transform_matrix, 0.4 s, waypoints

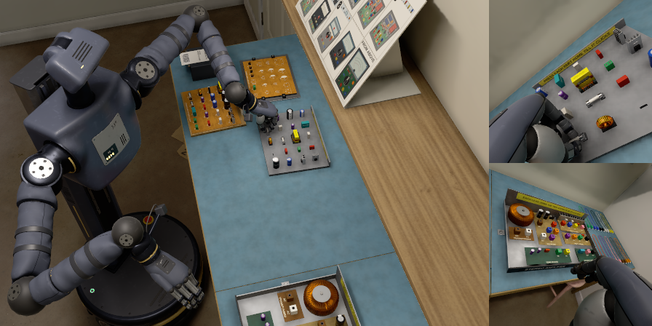R 544 -277 224, 0 0 -100, 100 0 0, 96, tips 15 -12 123, 21 106 124, 4 106 125, -13 107 122, -28 104 102. L 393 463 25, 0 0 -100, -73 -69 0, 0, tips 15 -37 124, 16 -54 125, 7 -43 73, -10 -41 65, -21 -39 58. Base. Camera 1069 -729 1486, -35 53 -77, 87 50 -6
right matrix: 0.000 1.000 -0.001 0.544 1.000 0.000 0.000 -0.277 0.000 -0.001 -1.000 0.224; gripper: 0.096; thumb: 0.015 -0.012 0.123; index: 0.021 0.106 0.124; middle: 0.004 0.106 0.125; ring: -0.013 0.107 0.122; little: -0.028 0.104 0.102
left matrix: 0.687 -0.727 -0.004 0.393 -0.727 -0.687 0.003 0.463 -0.005 0.001 -1.000 0.025; gripper: 0.000; thumb: 0.015 -0.037 0.124; index: 0.016 -0.054 0.125; middle: 0.007 -0.043 0.073; ring: -0.010 -0.041 0.065; little: -0.021 -0.039 0.058
base: 0.000 0.000 0.000

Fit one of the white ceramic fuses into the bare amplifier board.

right matrix: 0.000 1.000 0.000 0.544 1.000 0.000 0.000 -0.277 0.000 0.000 -1.000 0.224
left matrix: 0.686 -0.727 -0.005 0.393 -0.727 -0.687 0.002 0.463 -0.005 0.002 -1.000 0.059; thumb: 0.016 -0.049 0.120; index: 0.018 -0.042 0.121; middle: 0.007 -0.043 0.068; ring: -0.010 -0.041 0.061; little: -0.020 -0.040 0.054
